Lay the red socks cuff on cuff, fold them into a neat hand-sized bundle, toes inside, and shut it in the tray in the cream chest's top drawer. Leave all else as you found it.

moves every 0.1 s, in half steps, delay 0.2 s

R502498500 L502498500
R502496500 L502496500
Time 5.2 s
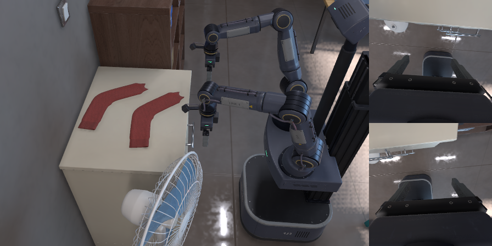C546 R533762592500600500507500600110e610689598 L524762489500600500507500600110e594689456

R502490500e498492500 L502490500e498492500
R502480498e498482500 L502480500e498482500
R502470498e498472500 L502472498e498472500
R502464500e498464500 L502464498e498464502
R500456500e498458500 L500456500e498458502
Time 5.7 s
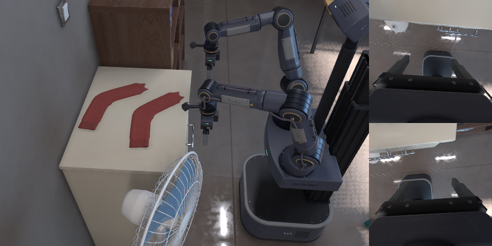C546 R533759591500600500507500600110e610687598 L524759489500600500507500600110e594687456

R502448500e498456500 L500448500e498456500
R502446500e500456500 L502448500e500456500
R502448500e500456498 L502450498e500456500
R502454498e498458498 L502454500e500456502
R502456498e498458500 L502456500e498458500
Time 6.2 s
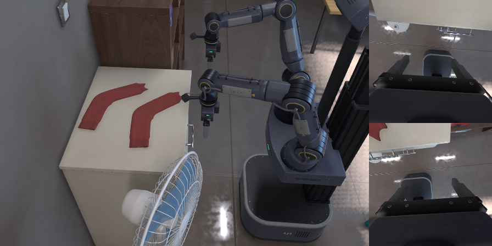C546 R533747592500600500507500600110e610676598 L524746489500600500507500600110e594676456

R502456500e498458500 L502454500e498458500
R502458500e498458500 L502458498e498458500
R502458500e498458500 L502458500e498458500
R502456500e498458500 L502456500e498458500
R502456500e498458500 L502456500e498458502
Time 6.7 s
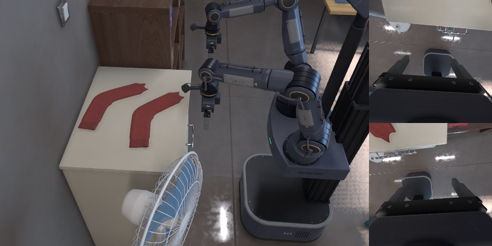C546 R533735592500600500507500600110e610665598 L524735489500600500507500600110e594665456

R502456500e498458500 L502456500e500458502
R502458500e498458500 L502458500e498458500
R502456500e498458500 L502456498e498458500
R502456498e498458500 L502458498e498458500
R502456498e498460500 L502456500e498458502
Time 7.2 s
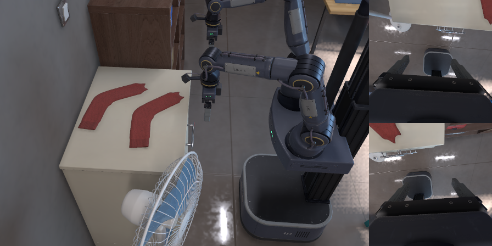C546 R533724592500600500507500600110e610654598 L524723489500600500507500600110e594654456

R502456500e498460500 L502456500e498458502
R502456500e498460500 L502456500e498458500
R500456500e498458498 L502456500e498458500
R502460498e496460498 L502460498e498460500
R502460498e498460500 L502460500e498460500
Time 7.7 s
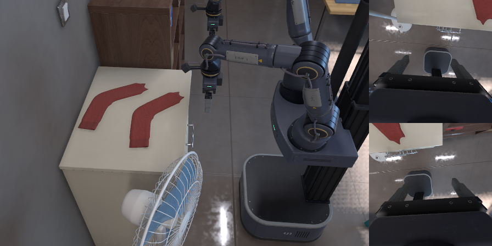C546 R533712592500600500508500600110e610642598 L524712489500600500507500600110e594642456

R502456500e498460500 L502458500e498458500
R502454500e498458500 L502456500e498456502
R502458500e498458500 L502458498e498458502
R502460500e498458500 L502458500e498458500
R502466500e496458500 L502464500e498458500
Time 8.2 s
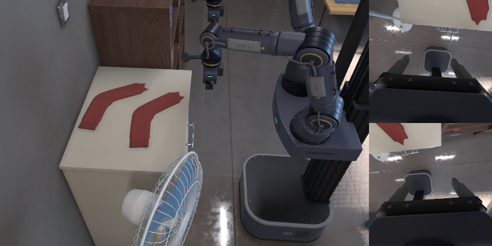C546 R533701592500600500507500600110e610631598 L524701489500600500507500600110e594631456

R502476498e496466500 L504476500e496466500
R502486500e498482500 L502486498e498482500
R502492500
L502496500
hold
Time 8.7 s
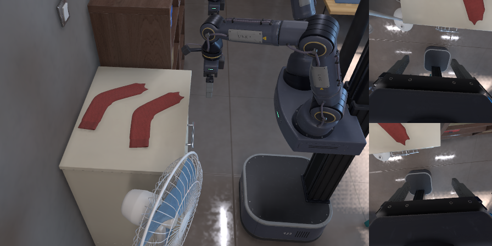C546 R533695592500600500507500600110e609622598 L524694489500600500507500600110e594622456

hold
R498512490500508500489 L498512498500500504487
R494530480500518500466 L494530498500500508460
R488550470500528500500 L488550498502500510500
R482562462500534502460 L484562498502500514460
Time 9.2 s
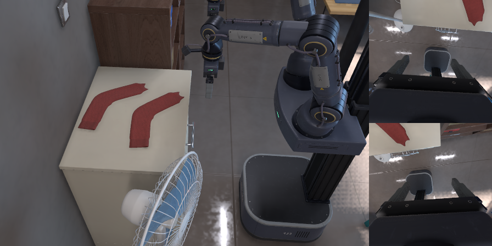C546 R532697590500600500512500599110e609622598 L524696489498600500507500600110e594622456

R480568458500536500460 L482568496500500516460
R480566460500538500460 L484566498500500516460
R484554468500532500473 L488554498502500514462
R490538474500522502500 L492540498502500510500
R498520486500512502500 L498520498
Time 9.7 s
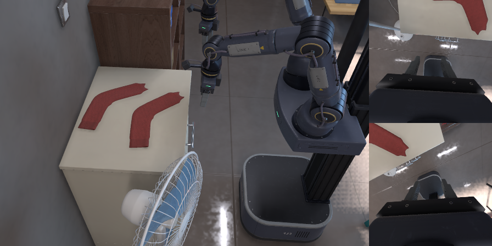C546 R527714581501600500542500591049e599625594 L519713489486599501507500600047e591623456

hold
hold
hold
hold
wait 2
R502496500 L502496500
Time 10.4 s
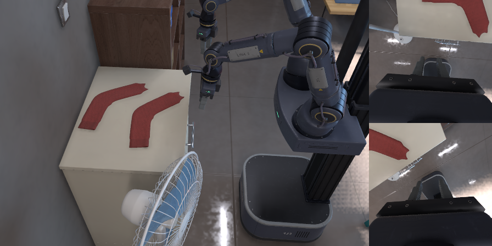C546 R526717578500600500549500587043e596626592 L518717489483599501507500600031e590623456

hold
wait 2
B503500499
B513499497
B526499494
B539498491
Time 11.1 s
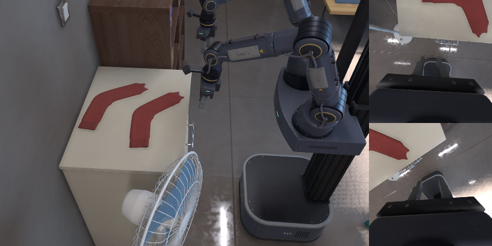C546 R526717578500600500549500587043e596626592 L518717489483599501507500600031e590623457

B549497488
B557496486
B560497486
B561497486
B556497486
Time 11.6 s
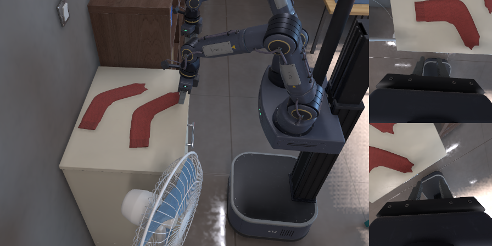C546 R507717586500600500552500586043e577626597 L495717496483599502511500599031e566623462

B550497488
B539498491
B528498493
B512499497
hold
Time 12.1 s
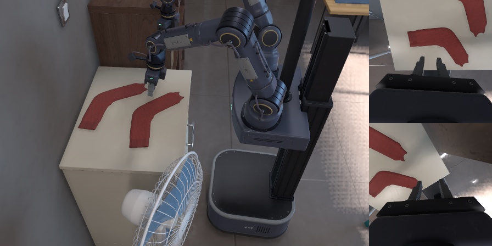C546 R482717596500600500556500583043e554626604 L467717507483599503515500599031e537623469

hold
hold
hold
hold
hold
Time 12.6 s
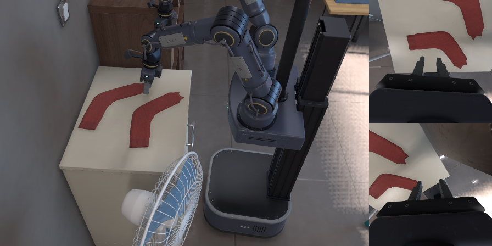C546 R480717597500600500556500583043e551626605 L464717509483599503516500599031e533623470

hold
R493510485500506500500 L484510499500500502500
R479524470500512500500 L460524502501500506500
R465542451500520500500 L434540502501500508500
R459552444500524500500 L420550503501500510500
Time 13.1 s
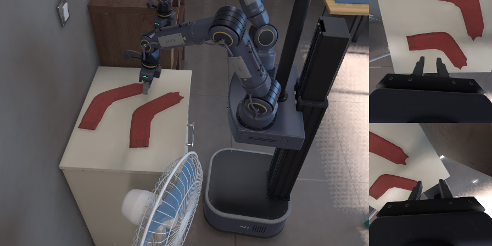C546 R479718596500600500557500582043e550626604 L463718509483598503516500599031e532624471

R455556446500526500500 L412556504503500512500
R456554460500524502500 L412554504503500512500
R459552472500522502500 L414552504501500512500
R460554478500522502500 L412554504501500512500
R458554484500522502500 L412552504503500512500
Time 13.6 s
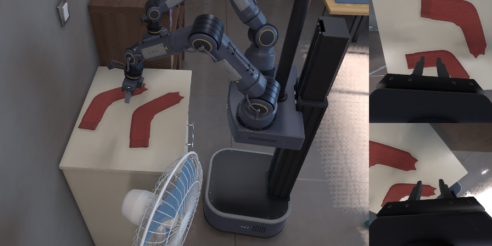C546 R468731584500600500573500569043e535634596 L442731510475597504516500599031e517634476

R458556484500522500500 L410554504503500512500
R457556486498522500500 L410554504501500512500
R459556486500520502500 L414554504501500510500
R461554486500518502500 L420552505501500510500
R462554481500516502500 L426552503501500508500
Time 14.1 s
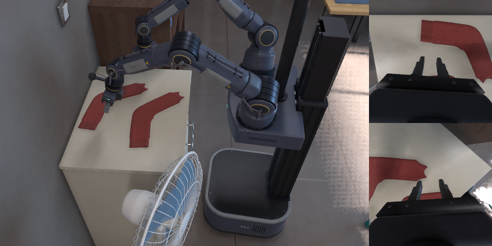C546 R456746579501600500585499552043e522646590 L418746511466594505516500599031e501652482

R464552481 L440550503
R468548479 L456548502
R476536484 L472536503
R485526489 L480524502
R493514495 L490512501
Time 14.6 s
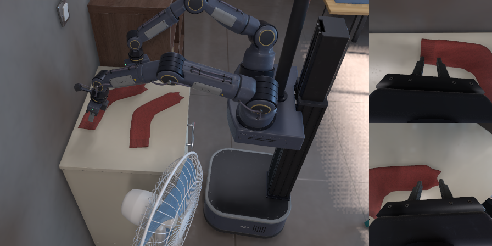C546 R446761574500600500590500543043e512661584 L400760511462592506516500599031e491674486

hold
hold
hold
R502498500
R502500500 L502500500
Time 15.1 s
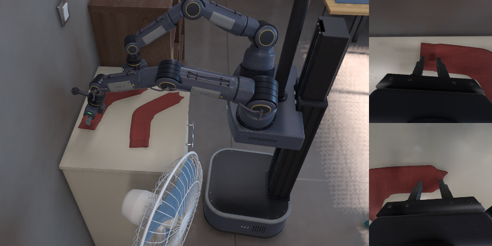C546 R444765573500600500590500543043e510665583 L397764511462592506516500599031e490681488

R498510498 L500510500
R496520498 L498520498
R496524498 L500522498
R498518500 L500518498
R500510500 L502510498
R502506500 L504508500
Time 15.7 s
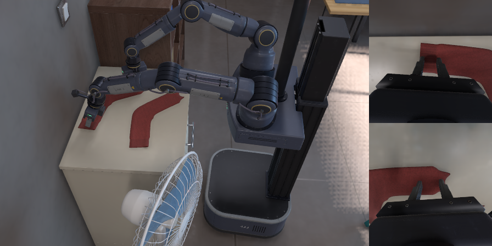C546 R442768572500600500590500543043e509668582 L396767511462592506516500599031e489684488

R502508500 L504508500
L504508500500500500500
R502506500
R502506500500500500490 L504508500500500500490
L504508500500500498490
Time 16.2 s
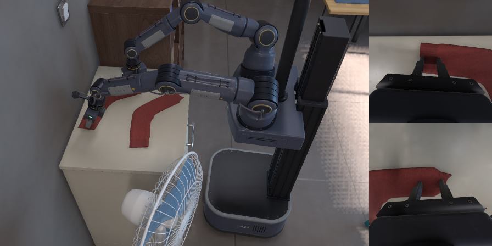C546 R442770572499600500590500543043e509670582 L396769511461592506516500599031e489685488

R500504498500500500490 L504508502500500498490
R498504496500500498490 L504508504
R494504497500500500490 L507506505500500500490
R493504495500500500490 L507506509500500500490
R494504497500500500490 L505506510500500498490
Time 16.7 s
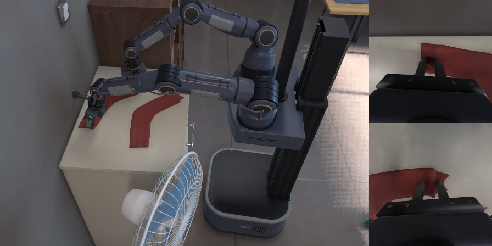C546 R442770572500600500590500543030e508670582 L396769511461592506516500599021e489686488

R493504495500500500490 L505508510
R493506495500500500493 L507508509
R493506495500500500495 L507506509500500500494
R494504497 L507506509500500500494
hold
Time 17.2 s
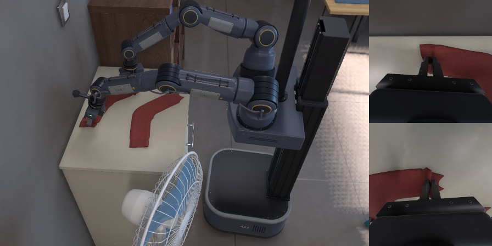C546 R439770571499600500590500543005e508673581 L396769513461592506516500599011e489686489

hold
hold
R506490497 L510490501500500498490
R510470495 L516472499
R515444493 L520444494
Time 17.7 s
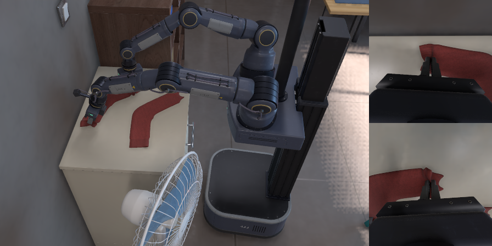C546 R438770570500600500590500543004e507674580 L396769514461592506516500599004e489685490

R521428492 L523428490
R527422489 L531422487
R535428487 L543430482
R543440484500494498500 L560440472500494500500
R549454482500486498500 L575452465500486500500
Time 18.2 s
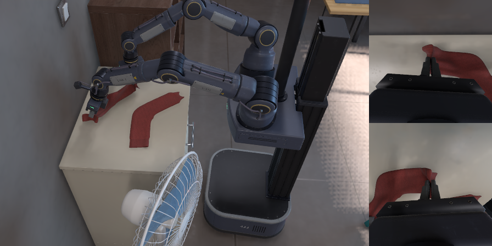C546 R442756568499600500590501543004e512662580 L401755512461592506516500599004e493670486

R556466479500484500500 L585462462500484498500
R560472478500484500500 L589472460500484498500
R560474476500484500500 L589476460500484500500
R556476477500486500500 L585476462500486500500
R549480482500488500500 L570480470500488498500
